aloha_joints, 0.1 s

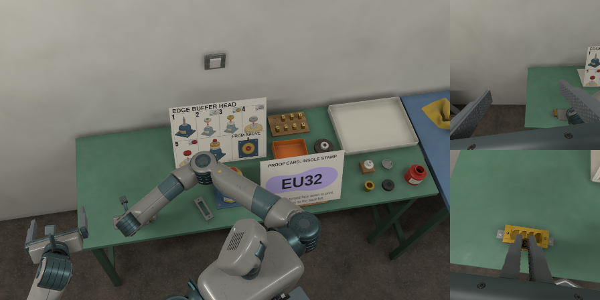R joints 80 -13 -96 88 -123 102 122, 553 179 103, 43 -18 -88, -38 -92 1, 13. L joints 108 82 -47 127 -81 90 36, 465 404 576, 79 -21 -58, -25 -97 2, 128. Torso joints 743. Base. Camera -194 318 1878, 40 -30 -87, -54 -84 4
[1.887, 1.431, -0.826, 2.223, -1.409, 1.571, 0.636, 1.00, 1.394, -0.224, -1.677, 1.532, -2.151, 1.773, 2.135, 0.10, 0.743, 0.000, 0.000, 0.000]

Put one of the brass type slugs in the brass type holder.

[1.887, 1.432, -0.826, 2.223, -1.408, 1.571, 0.636, 1.00, 1.376, -0.209, -1.698, 1.478, -2.177, 1.718, 2.090, 0.06, 0.743, 0.000, 0.000, 0.000]
